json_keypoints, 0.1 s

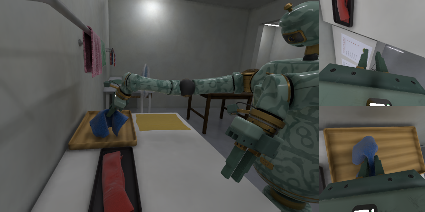R 748 -379 120, 51 -32 -80, 0 -93 37, 16. L 447 171 147, 42 1 -91, -91 -1 -42, 22. Base. Camera 694 453 386, -23 -94 -26, -97 22 6
{"right": {"points": [686.9, -340.8, 215.7, 748.0, -362.7, 113.3, 748.1, -395.7, 126.5]}, "left": {"points": [396.5, 169.7, 255.6, 427.5, 170.9, 137.8, 465.8, 171.4, 155.4]}, "base": [0.0, 0.0, 0.000]}

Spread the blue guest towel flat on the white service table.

{"right": {"points": [687.9, -324.6, 204.3, 748.5, -352.0, 103.0, 748.6, -382.8, 117.0]}, "left": {"points": [396.4, 169.8, 255.7, 427.4, 171.0, 137.9, 465.7, 171.4, 155.5]}, "base": [0.1, 0.0, 0.000]}
